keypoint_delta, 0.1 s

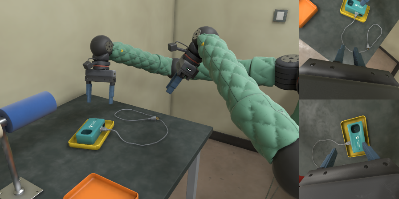R -195 405 882, -5 95 -32, -98 1 18, 79. L 75 333 831, -53 85 3, 6 0 100, 27. Camera 556, 0 41 91, 100 0 0

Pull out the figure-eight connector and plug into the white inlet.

done
